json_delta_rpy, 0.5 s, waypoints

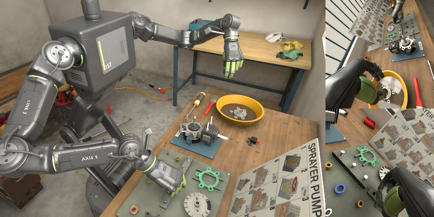R 489 -251 854, 6 2 -100, 96 26 6, 0, tips 18 36 106, 19 54 108, 6 45 62, -10 43 56, -22 42 51. L 493 281 1032, 2 -1 -100, -48 87 -1, 26, tips 15 -26 124, 23 -67 125, 6 -67 125, -10 -40 66, -21 -39 60. Base. Camera 662 -599 1476, -40 69 -60, 87 49 -2

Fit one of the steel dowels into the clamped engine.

{"right": {"position": {"x": -10.0, "y": 110.7, "z": 36.4}, "rotation": {"roll": 0.1, "pitch": 0.7, "yaw": 30.8}, "thumb": {"thumb_x": 0.3, "thumb_y": 3.3, "thumb_z": -1.5}, "index": {"index_x": 0.5, "index_y": -3.9, "index_z": -1.9}, "middle": {"middle_x": 0.0, "middle_y": 0.0, "middle_z": -0.1}, "ring": {"ring_x": -0.2, "ring_y": -0.5, "ring_z": 0.2}, "little": {"little_x": 0.6, "little_y": -0.4, "little_z": 0.3}}, "left": {"position": {"x": 0.0, "y": 0.1, "z": 0.0}, "thumb": {"thumb_x": -0.1, "thumb_y": 0.5, "thumb_z": 0.5}, "index": {"index_x": 0.0, "index_y": -0.3, "index_z": 0.0}, "middle": {"middle_x": 0.0, "middle_y": -0.6, "middle_z": 0.0}, "ring": {"ring_x": -0.1, "ring_y": -0.2, "ring_z": -0.7}, "little": {"little_x": 0.3, "little_y": 0.0, "little_z": 0.2}}}
